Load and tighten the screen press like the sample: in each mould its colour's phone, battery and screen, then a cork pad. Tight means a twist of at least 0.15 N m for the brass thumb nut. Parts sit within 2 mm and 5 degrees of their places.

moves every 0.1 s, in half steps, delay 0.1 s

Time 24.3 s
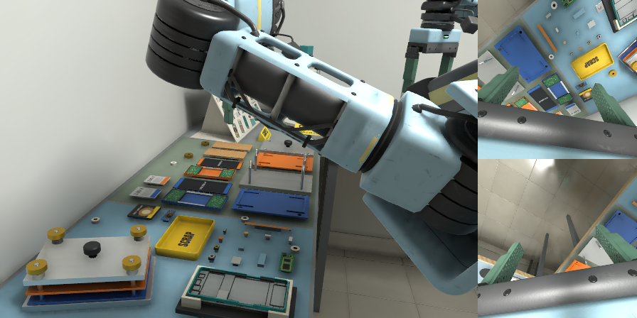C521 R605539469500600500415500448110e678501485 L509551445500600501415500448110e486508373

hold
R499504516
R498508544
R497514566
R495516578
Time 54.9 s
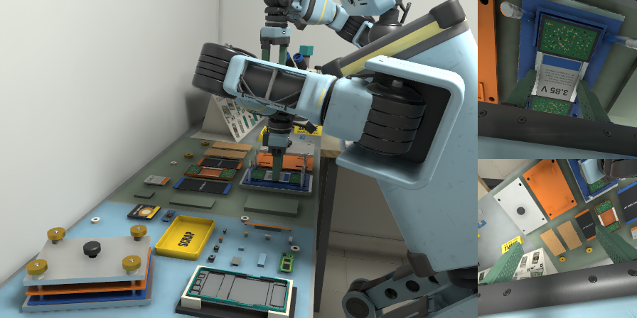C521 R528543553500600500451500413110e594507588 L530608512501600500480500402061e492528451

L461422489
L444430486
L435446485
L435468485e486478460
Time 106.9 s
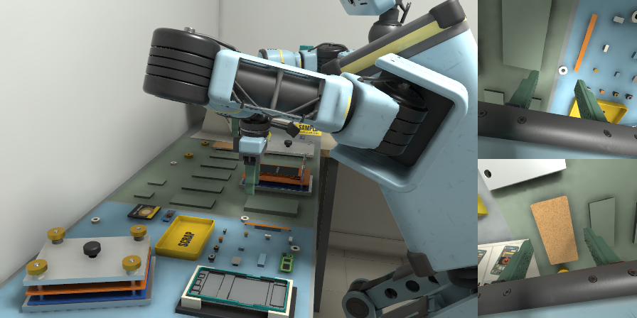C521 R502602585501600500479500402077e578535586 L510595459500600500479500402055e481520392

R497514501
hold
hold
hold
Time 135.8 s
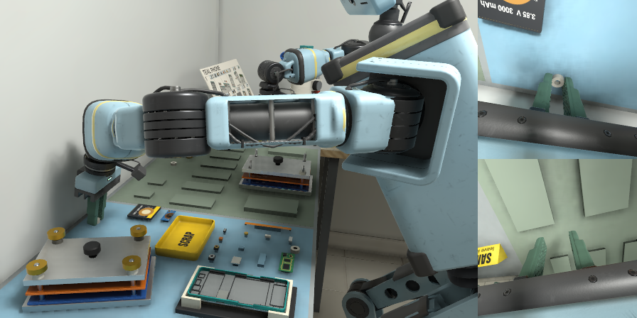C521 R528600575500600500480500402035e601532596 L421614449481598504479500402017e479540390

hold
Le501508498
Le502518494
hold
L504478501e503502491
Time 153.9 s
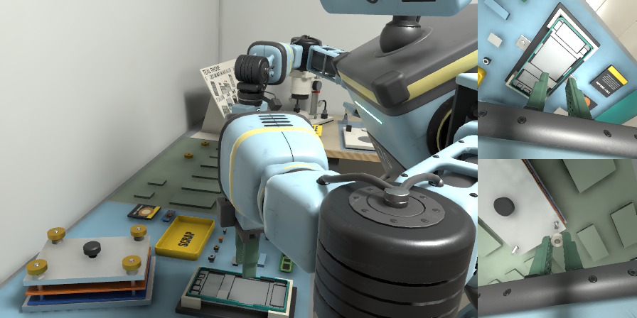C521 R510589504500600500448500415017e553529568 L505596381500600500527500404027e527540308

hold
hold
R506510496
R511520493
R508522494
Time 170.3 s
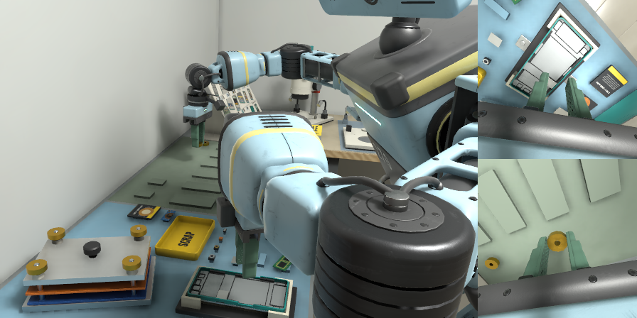C521 R473601547499600501469501405027e546534565 L505596381500600500527500404027e527541308

R567476419499444497500
R567478419499446497500
R567476417501446498500
R565474416500444500500
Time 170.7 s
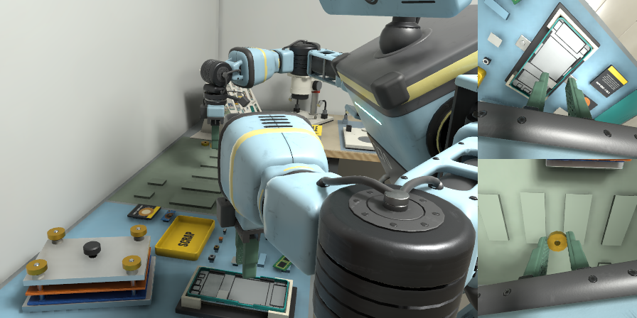C521 R488596529500600500510500401027e553532569 L505596381500600500527500404027e527541308

R567476419499444497500
R567476419499444497500e497482497
R564476420500446500500
R554480431500456500500
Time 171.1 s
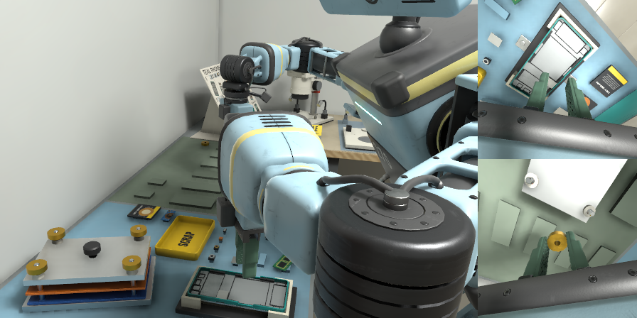C521 R504589509499600500555501416027e553529569 L505596381500600500527500404027e527541308

R540486450499466497500
R523492470499480497500
R511496485501490498500
hold
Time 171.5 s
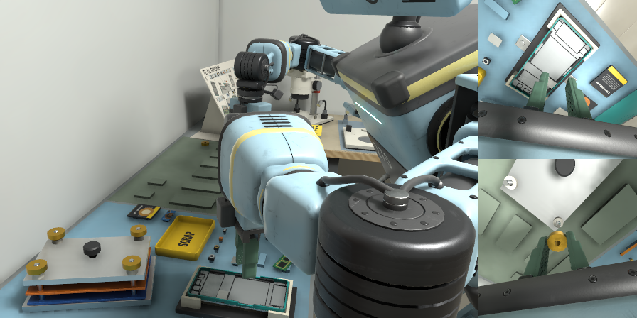C521 R510587502500600500568500427027e550528567 L505596381500600500527500404027e527541308

hold
hold
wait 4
R506514506
R511528510
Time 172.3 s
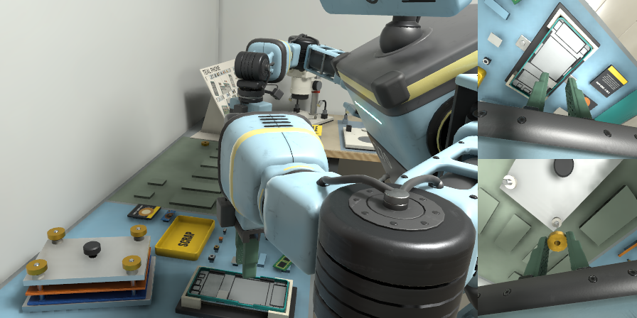C521 R510587502500600501569500427027e550528567 L505596381500600500527500404027e527541308

R510528508
R505520504
R502518501
R500516500
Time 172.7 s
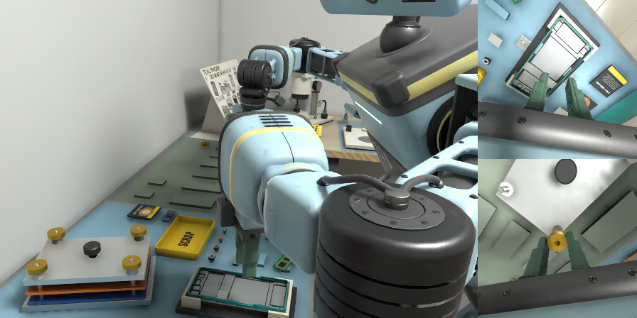C521 R512592503500600500569500427027e552530568 L505596381500600500527500404027e527541308

hold
R500502500
hold
hold
R500510500
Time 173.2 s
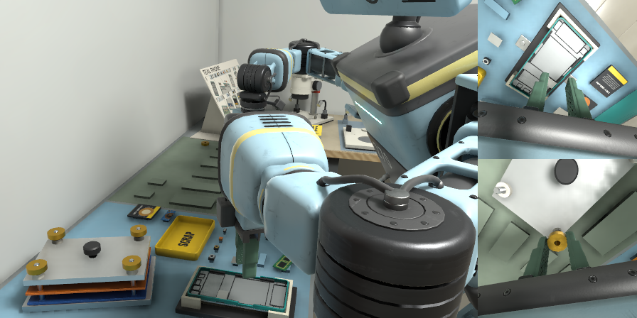C521 R512594503500600500569500427027e552531568 L505596381500600500527500404027e527541308

R500518500500508500500
R500514500499546502500
R500504500499586502500e501500503
R499500502500602500500
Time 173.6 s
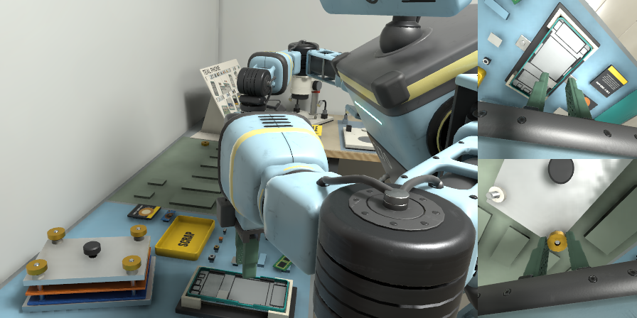C521 R512597503500600500557500418027e552533568 L505596381500600500527500404027e527541308

R499500502500606500500e497498501
R499500502500608500500
R499500502500608500500
R499500502500608500500e497498501
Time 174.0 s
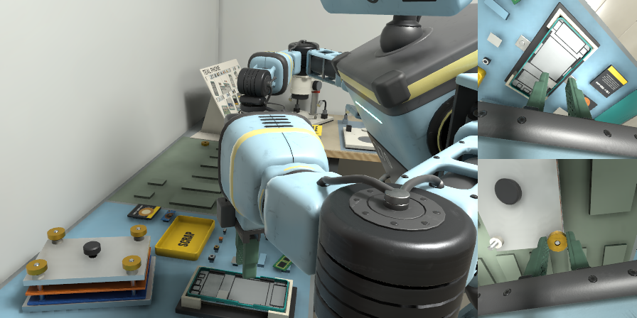C521 R512597503500600500482500402027e552532568 L505596381500600500527500404027e527541308

R499500502502606501500
R499500502502608501500
R499500502500608500500e499498502
R499500502500608500500
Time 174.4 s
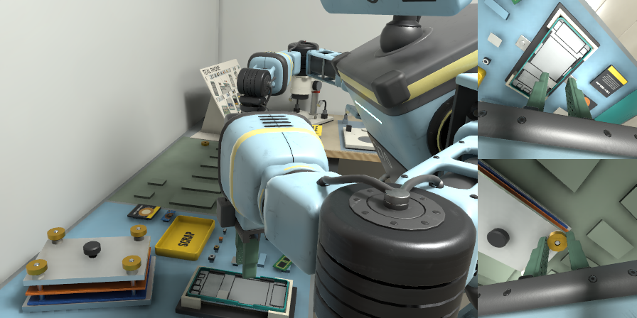C521 R512597503500600500416500446027e552533568 L505596381500600500527500404027e527541308

R499500502502608501500
R499500502502606501500e499500502
R501500503500606500500
R501500503500608500500e500498500
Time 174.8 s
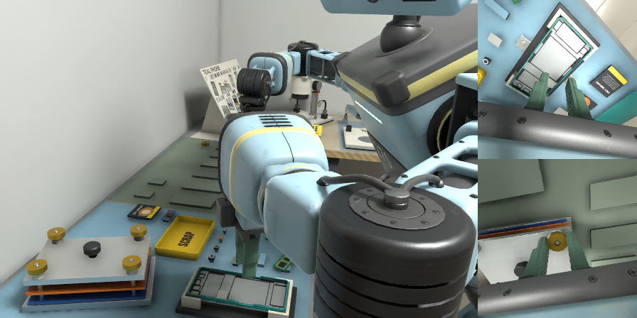C521 R512597503500600500406500533027e552533568 L505596381500600500527500404027e527541308

R501500503502608501500
R501500503502608501500
R501500503500608500500e498498499
R501500503500606500500
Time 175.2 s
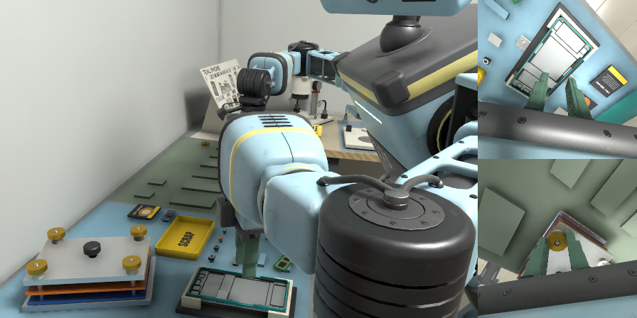C521 R512597503500600500451500587027e552533568 L505596381500600500527500404027e527541308

R501500503502606501500
R501500503502608501500e496498499
R501500503500608500500
R502500501500606500500
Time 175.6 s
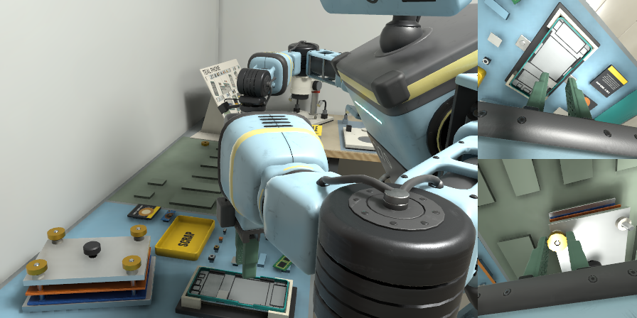C521 R512597503500600500530500595027e552533568 L505596381500600500527500404027e527541308

R502500501500608500500e498498499
R502500501500608500500
R500500500500606500500
R500500500500606500500e496498499
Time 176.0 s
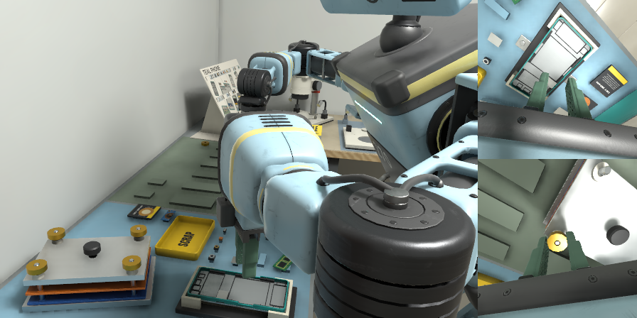C521 R512597503500600500590501544027e552533568 L505596381500600500527500404027e527541308

R500500500500600500500
R500500500500562500500
R500500500500522500500
hold
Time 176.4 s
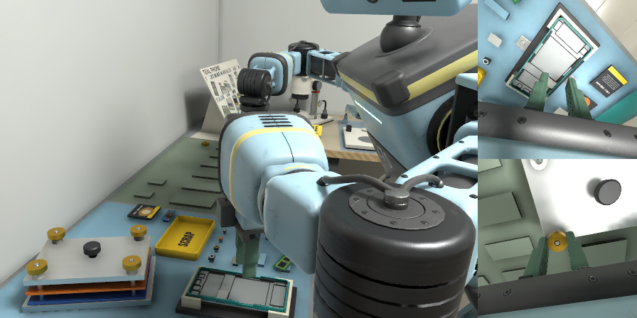C521 R512597503500600500598500479027e552533568 L505596381500600500527500404027e527541308

hold
R500502500500500500511
hold
hold
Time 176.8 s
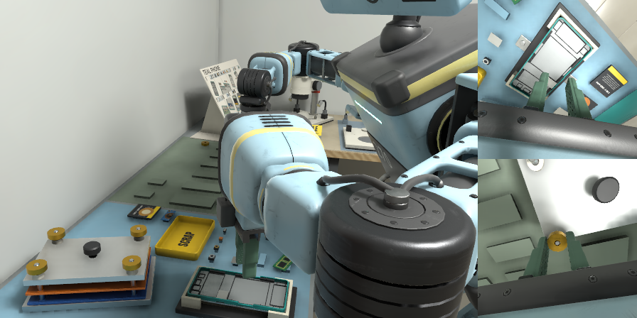C521 R512597503500600500597500477027e552533568 L505596381500600500527500404027e527541308

hold
R500498500500492500500
R500498500500456500500
R500500500500418500500e499496502
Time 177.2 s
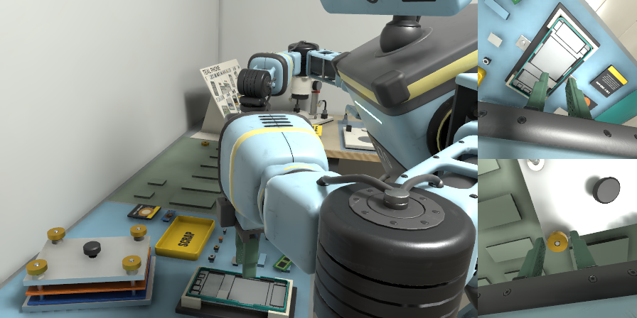C521 R512598503500600500598500479038e552533568 L505596381500600500527500404027e527541308

R500502500500402500500
R500500500500398500500
R500500500501398498500e497498501
R500500500500398500500
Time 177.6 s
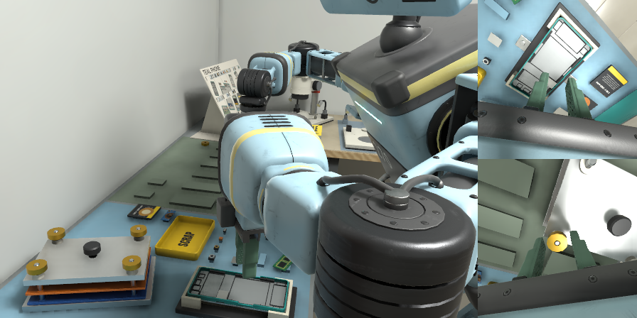C521 R512598503500600500589500546038e552533568 L505596381500600500527500404027e527541308

R500500500500398500500
R500500500500398500500e499498502
R500500500500398500500
R500500500500398500500
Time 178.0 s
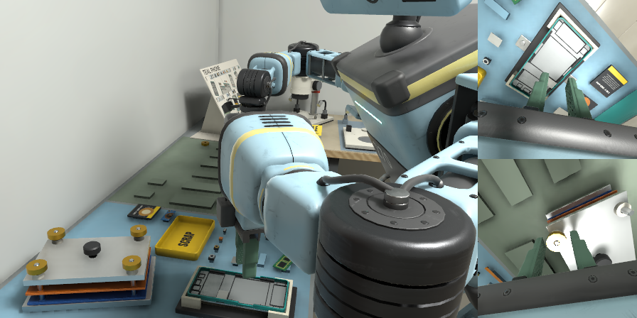C521 R512597503500600500522500598038e552533568 L505596381500600500527500404027e527541308

R500500500500400500500e499498502
R499500502500398500500
R500500500500398500500
R500500500501398498500e497496501
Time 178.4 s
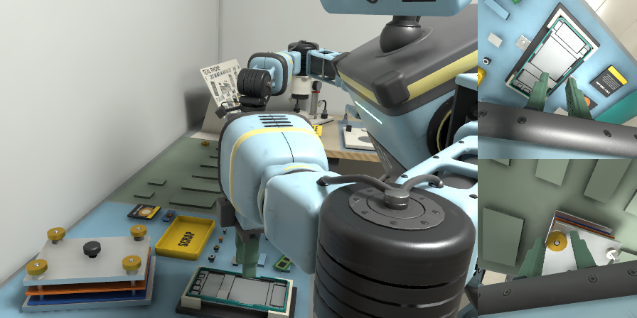C521 R512597503500600500456500590038e552532568 L505596381500600500527500404027e527541308

R500500500500398500500
R500500500500398500500
R500500500501398498500e497498501
R500498500500398500500
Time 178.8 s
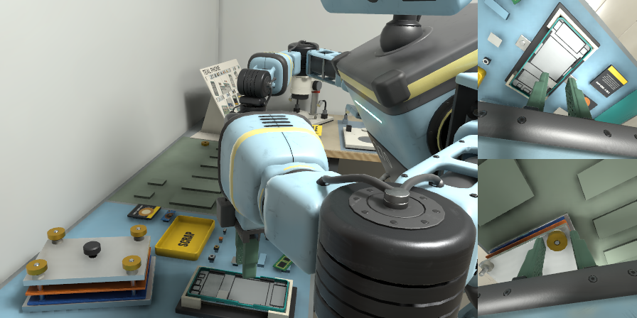C521 R512598503500600500403500524038e551532568 L505596381500600500527500404027e527541308

R500500500498398499500
R500502500501398498500e497498501
R500500500500398500500
R500498500500398500500
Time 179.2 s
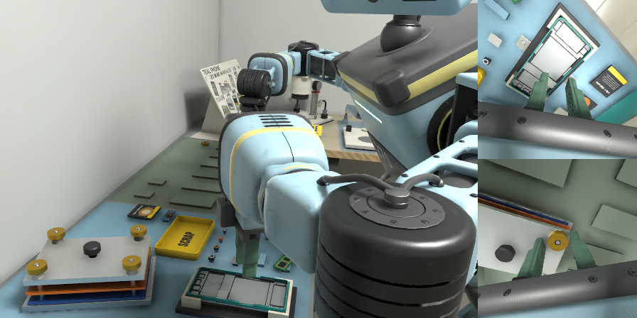C521 R512598503500600500409500458038e552532568 L505596381500600500527500404027e527541308

R500500500500398500500e499500502
R500500500500398500500
R500500500501398498500e499498502
R500500500501398498500
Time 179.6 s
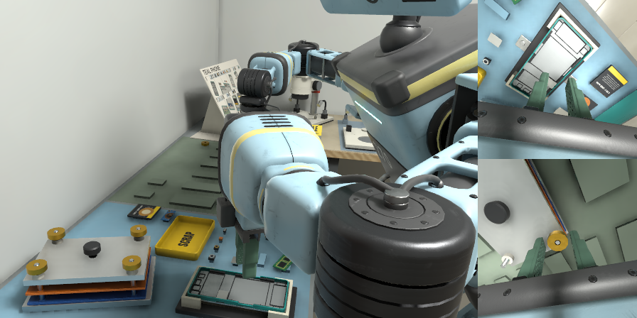C521 R512597503500600500474500403038e552532568 L505596381500600500527500404027e527541308

R500500500500398500500e499498502
R500502500500406500500
R500500500500442500500
R500500500500480500500
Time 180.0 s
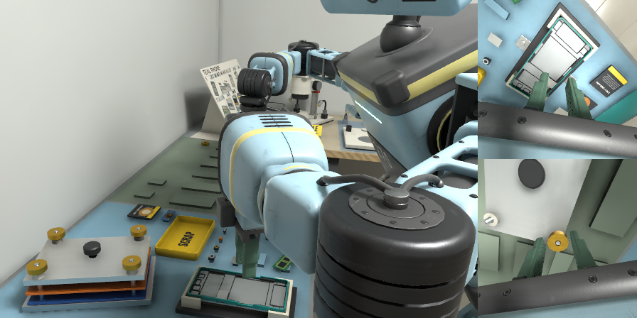C521 R512598503500600500538500408038e552532568 L505596381500600500527500404027e527541308

hold
R500500500500500500481
hold
hold
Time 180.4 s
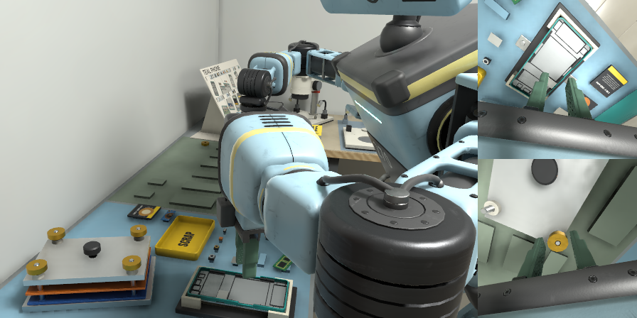C521 R512598503500600500547500412035e552532568 L505596381500600500527500404027e527541308

hold
hold
hold
R499500502500508500500
R499500502500546500500
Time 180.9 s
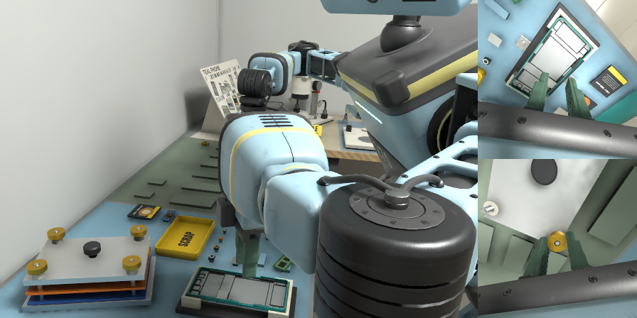C521 R512598503500600500546500411027e552533568 L505596381500600500527500404027e527541308

R499500502500588500500e497496501
R499500502500606500500
R499500502500610500500
R499500502500612500500e499500502
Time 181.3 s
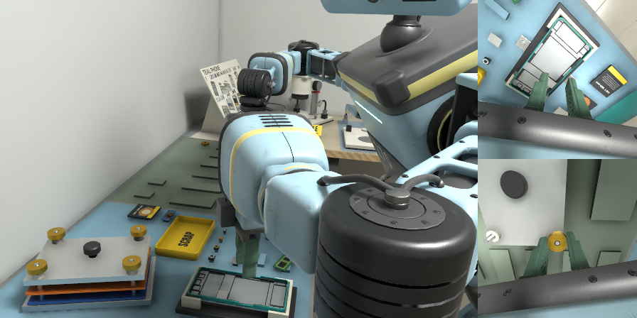C521 R512598503500600500495500400027e552532568 L505596381500600500527500404027e527541308

R499500502500612500500
R499500502500612500500
R499500502500612500500e499498502
R499500502502612501500
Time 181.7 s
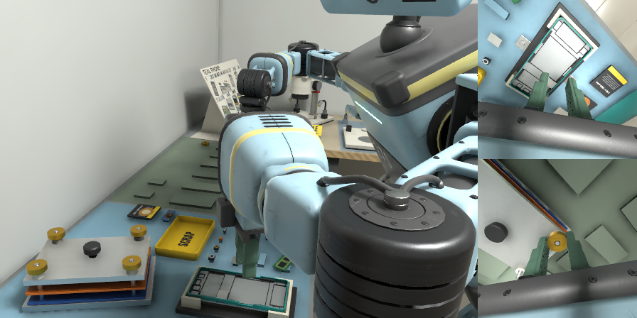C521 R512598503500600500422500437027e552533568 L505596381500600500527500404027e527541308

R499500502502612501500
R499500502500610500500e501498503
R499500502500610500500
R501500503502612501500
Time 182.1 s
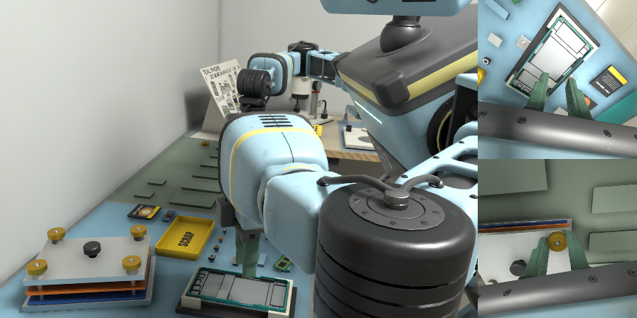C521 R512598503500600500401500515027e552533568 L505596381500600500527500404027e527541308

R501500503502610501500e499498502
R501500503502610501500
R501500503502610501500
R501500503502610501500e499498502
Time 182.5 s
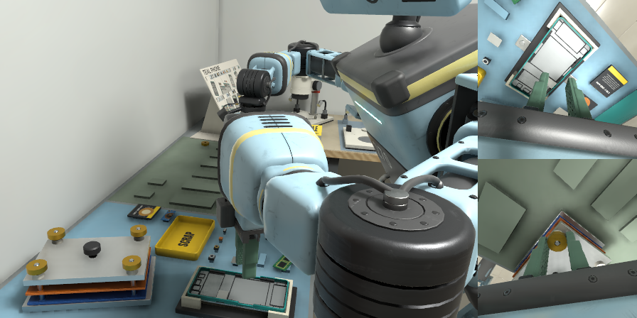C521 R512598503500600500446500584027e552533568 L505596381500600500527500404027e527541308

R501500503502610501500
R501500503502610501500
R501500503502610501500e499496502
R501500503500610500500
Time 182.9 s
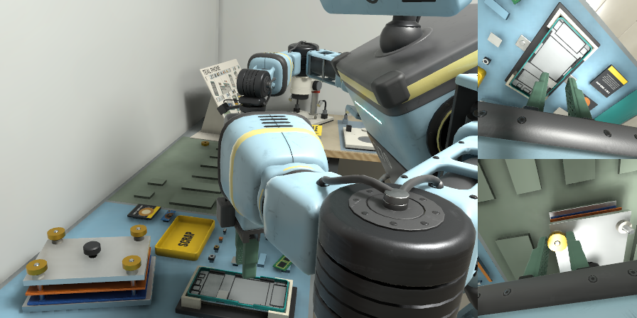C521 R512598503500600499526501597027e552533568 L505596381500600500527500404027e527541308

R502500501500608500500
R502500501502610501500e497498501
R500500500500610500500
R500500500500610500500
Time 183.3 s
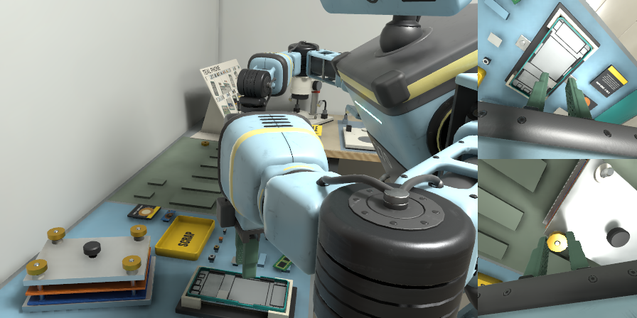C521 R512598503500600500589500546027e552533568 L505596381500600500527500404027e527541308

R500500500500602500500e498498499
R500500500500562500500
R500500500500522500500
hold
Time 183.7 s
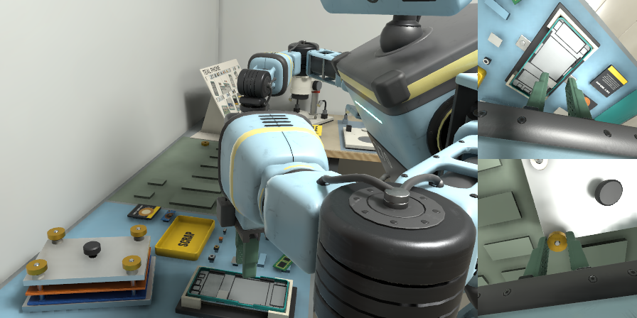C521 R512598503500600500598500480027e552533568 L505596381500600500527500404027e527541308

hold
R500500500500500500511
hold
hold
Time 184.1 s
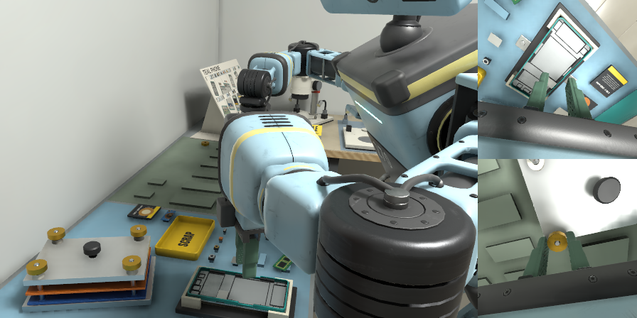C521 R512598503500600500598500478035e552533568 L505596381500600500527500404027e527541308

hold
R500500500500492500500
R500500500500454500500
R500500500500412500500
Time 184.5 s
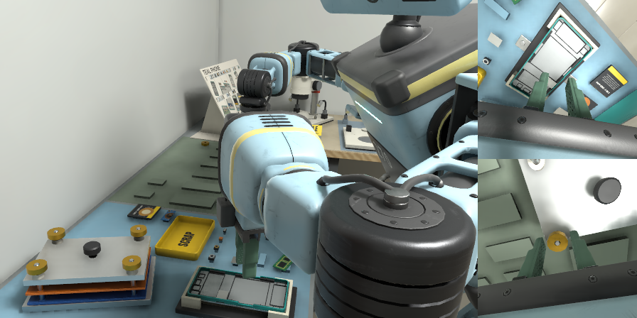C521 R512598503500600500598500480038e552533568 L505596381500600500527500404027e527541308

R500500500500394500500e499496502
R500500500500390500500
R500500500500390500500
R500502500501390498500
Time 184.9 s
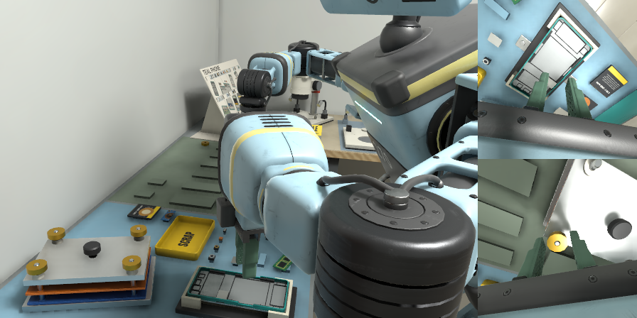C521 R512598503500600500586501551038e552533568 L505596381500600500527500404027e527541308

R499500502500390500500e498496499
R500500500500392500500
R500498500500390500500
R500500500500390500500e499498502
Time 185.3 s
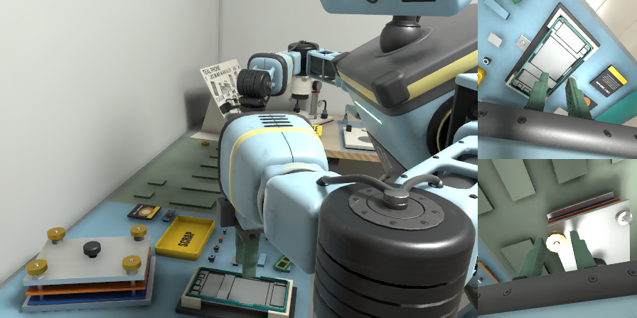C521 R512598503500600500520500598038e552533568 L505596381500600500527500404027e527541308

R500500500500392500500
R500500500500390500500
R500500500500390500500e499498502
R500500500500390500500
